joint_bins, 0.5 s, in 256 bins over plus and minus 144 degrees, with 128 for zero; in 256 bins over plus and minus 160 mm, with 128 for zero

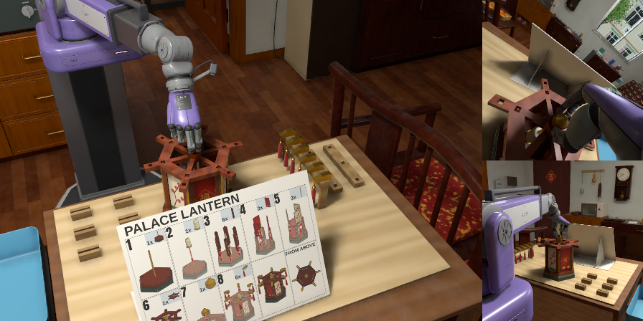R joints -18 93 101 -19 -61 34, 713 177 1035, 0 1 -100, 98 -19 -1, 23, tips 15 27 121, 24 65 122, 6 65 123, -8 29 69, -17 30 59. Torso joints 703. Base. Camera 1679 -76 1803, -72 28 -64, 37 93 -1

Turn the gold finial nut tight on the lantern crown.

124 128 203 116 98 177 22 128 128 128 128 128 128 128 128 128 128 128 126 128 128 127 128 128 128 128
